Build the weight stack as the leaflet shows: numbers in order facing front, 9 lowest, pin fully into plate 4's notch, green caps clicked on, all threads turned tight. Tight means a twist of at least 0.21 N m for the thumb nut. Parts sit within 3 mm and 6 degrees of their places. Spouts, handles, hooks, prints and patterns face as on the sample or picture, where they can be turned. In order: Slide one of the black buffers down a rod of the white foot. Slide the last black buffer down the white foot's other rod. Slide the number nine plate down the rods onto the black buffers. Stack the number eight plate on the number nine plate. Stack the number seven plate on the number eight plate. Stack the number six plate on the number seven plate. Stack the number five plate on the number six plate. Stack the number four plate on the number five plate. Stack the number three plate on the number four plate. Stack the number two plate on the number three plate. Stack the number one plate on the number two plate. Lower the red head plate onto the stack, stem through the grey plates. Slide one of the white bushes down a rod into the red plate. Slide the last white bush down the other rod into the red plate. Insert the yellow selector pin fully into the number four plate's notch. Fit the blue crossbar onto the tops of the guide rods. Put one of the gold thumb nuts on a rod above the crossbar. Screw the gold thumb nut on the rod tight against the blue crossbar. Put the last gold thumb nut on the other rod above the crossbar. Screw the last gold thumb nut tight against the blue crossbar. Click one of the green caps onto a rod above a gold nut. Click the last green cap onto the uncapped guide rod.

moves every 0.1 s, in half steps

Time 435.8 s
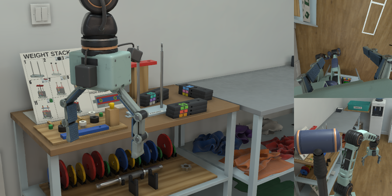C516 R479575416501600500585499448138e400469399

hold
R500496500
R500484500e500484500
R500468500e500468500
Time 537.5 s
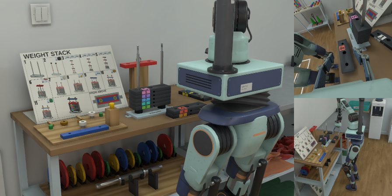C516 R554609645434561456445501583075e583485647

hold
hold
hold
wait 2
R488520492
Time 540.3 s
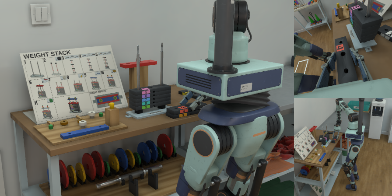C516 R547620641434561456445501584054e581493651

R489422497
R489392497500500503500
R487382498
R486382499
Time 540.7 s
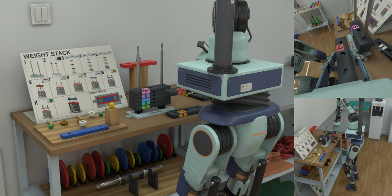C516 R544598640434562457445500584054e577475642

R484386501
R484388504498498504500
R483386505
R480388508
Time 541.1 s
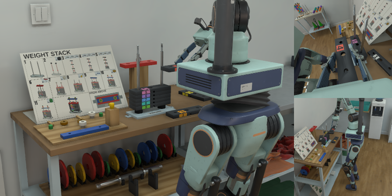C516 R540573641434561456445500583054e573458628

R473388509e492448436
R468392510500498503500e492456439
R457400515e486466447
R440408523
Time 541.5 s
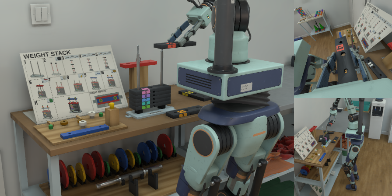C516 R532551644434561456444500583054e570448614

R424430533499500501500
R412458544
R405480553499502501500
R407496559
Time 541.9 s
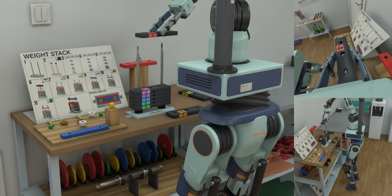C516 R512544654435561455444501583054e564447613

R420502555
R443504545
R468502530500504503500
R487500515
